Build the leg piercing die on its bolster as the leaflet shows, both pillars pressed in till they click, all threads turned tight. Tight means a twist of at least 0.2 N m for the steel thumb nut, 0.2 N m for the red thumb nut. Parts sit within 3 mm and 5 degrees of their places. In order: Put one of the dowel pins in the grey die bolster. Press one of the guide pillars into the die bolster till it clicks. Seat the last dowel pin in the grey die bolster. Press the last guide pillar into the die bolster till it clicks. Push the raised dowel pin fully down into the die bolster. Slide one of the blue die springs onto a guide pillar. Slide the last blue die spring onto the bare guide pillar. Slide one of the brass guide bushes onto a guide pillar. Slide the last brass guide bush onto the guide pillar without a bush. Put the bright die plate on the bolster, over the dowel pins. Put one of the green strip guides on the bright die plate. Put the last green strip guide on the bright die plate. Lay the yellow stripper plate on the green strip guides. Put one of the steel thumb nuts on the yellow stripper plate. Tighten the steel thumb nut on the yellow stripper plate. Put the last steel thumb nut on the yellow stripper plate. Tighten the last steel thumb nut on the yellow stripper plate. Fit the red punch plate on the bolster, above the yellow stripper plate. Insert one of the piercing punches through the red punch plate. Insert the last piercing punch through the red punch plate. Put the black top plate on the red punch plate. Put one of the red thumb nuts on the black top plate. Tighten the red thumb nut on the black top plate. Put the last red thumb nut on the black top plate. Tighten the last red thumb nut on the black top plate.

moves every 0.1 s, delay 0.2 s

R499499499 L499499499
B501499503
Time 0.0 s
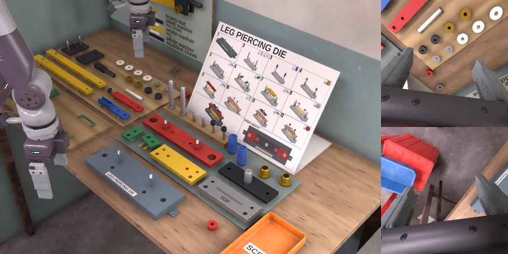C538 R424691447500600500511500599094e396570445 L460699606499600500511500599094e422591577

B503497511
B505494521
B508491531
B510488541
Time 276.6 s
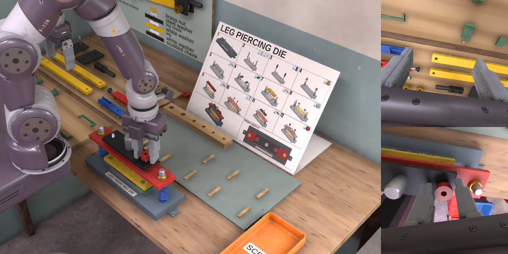C538 R472706482500600500593500464034e439589471 L398701588500600500430500571094e367593552

R499499500500447500500
R499499499501447500500
R500500499501448500500
R500500499500448500500
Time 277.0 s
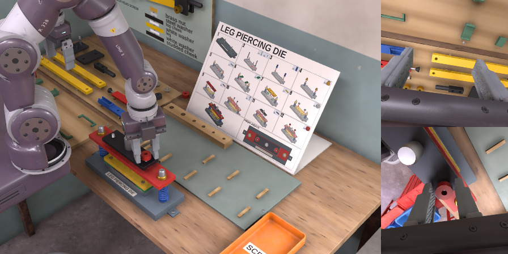C538 R471706482500600500590500543034e439589471 L398701588500600500430500571094e367593552

R499499500500447500500
R499499500500447500500
R499499500500448500500
R499500500500448500500
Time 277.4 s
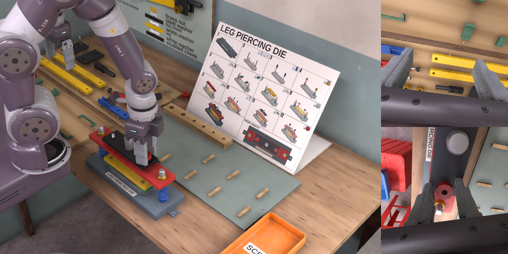C538 R471706482500600500532500595034e439588471 L398701588500600500430500571094e367593552

R499500499500447500500
R499499499500447500500
R500499499500448500500
R500499499500448500500
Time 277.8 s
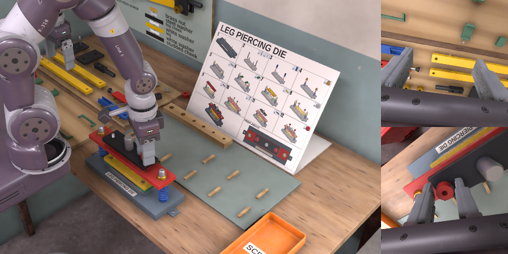C538 R471706482500600500454500589034e439589471 L398701588500600500430500571094e367593552

R499500500500447500500
R499500500500447500500
R499499499500447500500
R499499499500448500500
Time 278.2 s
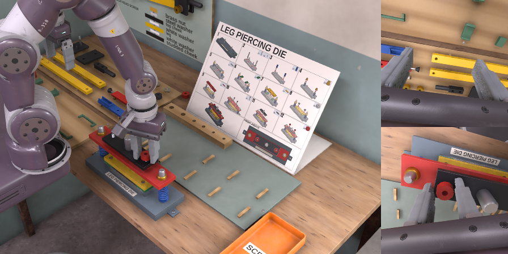C538 R471706482500600500404500528034e439588471 L398701588500600500430500571094e367593552

R499499500500448500500
R500499500500447500500
R500499499500447500500
R499500499500448500500
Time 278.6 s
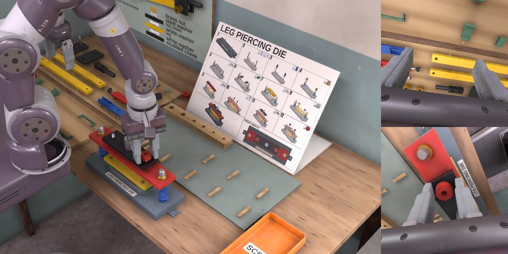C538 R471706482500600500413500450034e439588471 L398701588500600500430500571094e367593552

R499500500500448500500
R499499500500447500500
R499499499501451500500
R499499499501470500500
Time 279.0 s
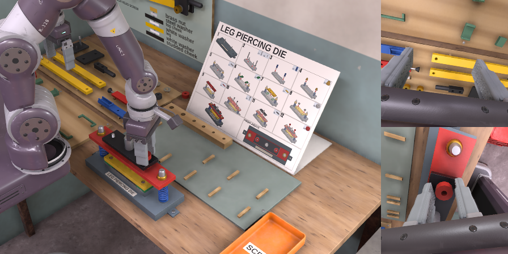C538 R471706482500600500477500403034e439589471 L398701588500600500430500571094e367593552

R500499499500490500500
hold
R499500500
R499500500500502500466
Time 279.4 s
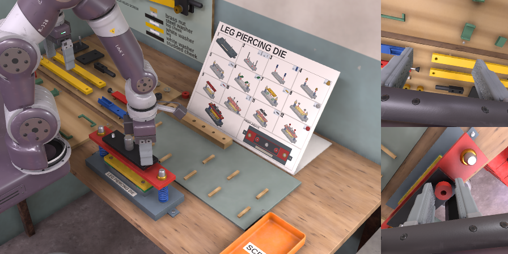C538 R471706482500600500514500401034e439588471 L398701588500600500430500571094e367593552

R499500500500512500500
R499499499500524500500
R499499499500537499500
R500499500500548499500
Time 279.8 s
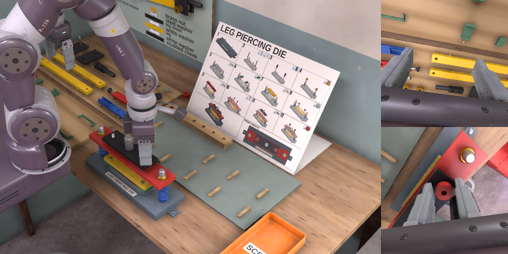C538 R471706482500600500501500400034e439589471 L398701588500600500430500571094e367593552

R499500500500552500500
R499500500500552500500
R499500500500553500500
R499500500500553500500
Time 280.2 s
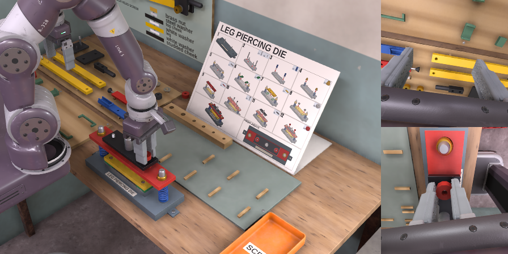C538 R471706482500600500434500424023e439588471 L398701588500600500430500571094e367593552

R499500500500552500500
R499500499500552500500
R499500499500553500500
R499500500499553500500
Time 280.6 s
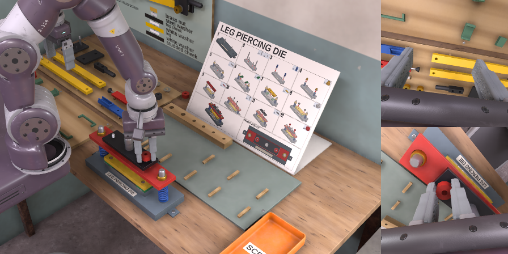C538 R471706482500600500400500495023e439589471 L398701588500600500430500571094e367593552

R499500500499553500500
R499499500500553500500
R499499500500552500500
R499500500500552500500
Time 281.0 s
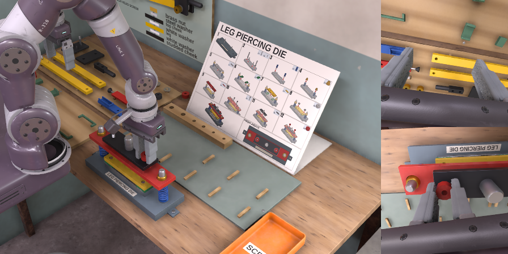C538 R471706482500600500428500569023e439589471 L398701588500600500430500571094e367593552

R499500500500553500500
R499500500500553500500
R499500500500553500500
R499500500500553500500
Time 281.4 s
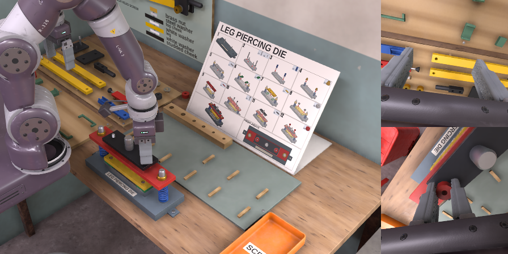C538 R471706482500600500500500600023e439589471 L398701588500600500430500571094e367593552

R499500500500552500500
R499500500499552500500
R499500500499553500500
R499500500500553499500
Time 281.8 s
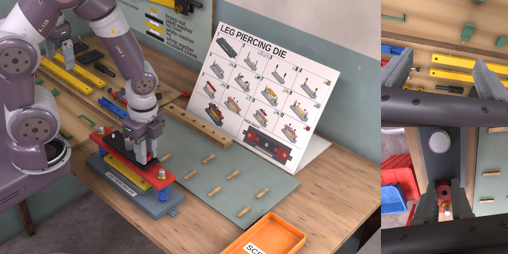C538 R471706482500600500572500569023e439589471 L398701588500600500430500571094e367593552

R499500500500553499500
R499500500500552500500
R499500500499552500500
R499500500499553500500
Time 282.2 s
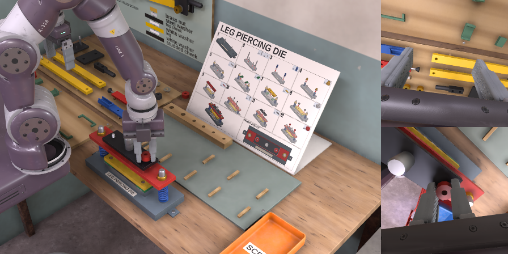C538 R471706482500600500600500495023e439589471 L398701588500600500430500571094e367593552

R499500500500553500500
R499500500500549500500
R499500500500530500500
R499499500500510500500
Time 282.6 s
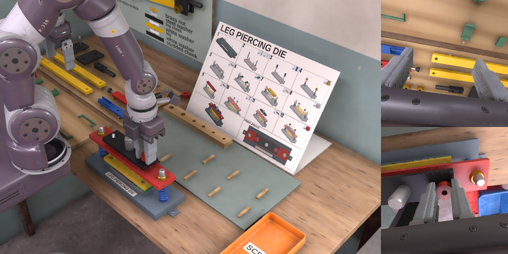C538 R471706482500600500566500425023e439589471 L398701588500600500430500571094e367593552

hold
hold
R499499500500489500511
R499499500500475500500
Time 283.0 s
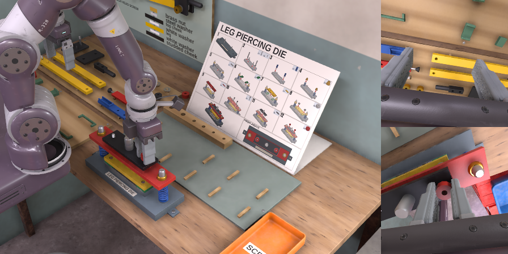C538 R471706482501600500552500415023e439589471 L398701588500600500430500571094e367593552

R499499500500462501500
R500500500500452501500
R500500499501448500500
R499499499501448500500
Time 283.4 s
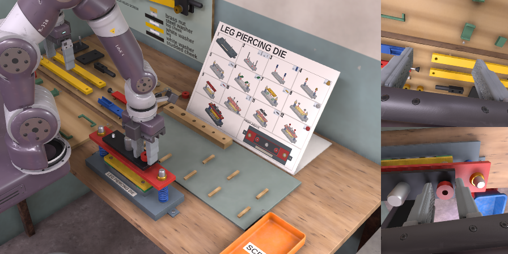C538 R471706482500600499584500445034e439589471 L398701588500600500430500571094e367593552

R499499499500448500500
R499499500500447500500
R500500500500447500500
R500500500500447500500
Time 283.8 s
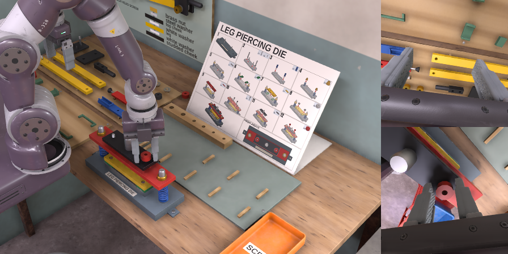C538 R471706482500600500597500523034e439589471 L398701588500600500430500571094e367593552

R499499500500448501500
R499499499500448501500
R499499499500447500500
R499500499500447500500
